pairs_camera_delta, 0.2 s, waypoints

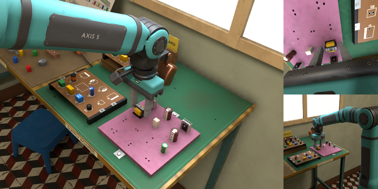R -4 38 795, -7 77 63, -70 -49 51, 43. Camera 561, 7 -77 -63

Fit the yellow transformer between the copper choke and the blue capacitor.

position x=+0 y=+0 z=+0 grip=-43
